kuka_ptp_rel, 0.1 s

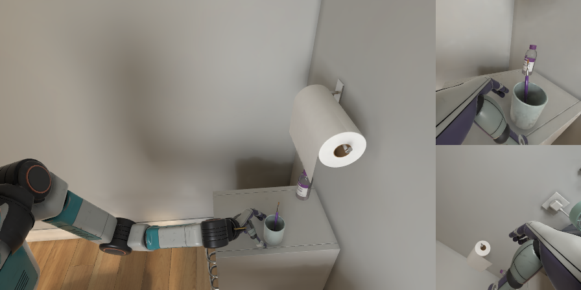R joints 62 62 -48 108 125 -14 45, 617 -135 995, 7 100 6, 100 -7 -4, 93, tips 15 -10 122, 21 103 119, 4 105 123, -13 105 119, -28 102 98. L joints 27 11 -12 97 -27 -76 107, 654 277 654, 66 -9 -74, -14 -99 0, 90, tips 15 5 122, 23 -100 120, 6 -100 123, -8 -31 78, -18 -32 71. Torso joints 225. Camera 518 -248 1461, 1 77 -63, 100 -5 -5

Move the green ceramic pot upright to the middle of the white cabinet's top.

R: PTP_REL {A1 -0.17, A2 -0.02, A3 0.17, A4 -0.04, A5 0.10, A6 -0.07, A7 -0.15}
L: PTP_REL {A1 1.08, A2 0.48, A3 -1.10, A4 -1.79, A5 0.34, A6 0.40, A7 1.23}
L: GRIP(88.6)
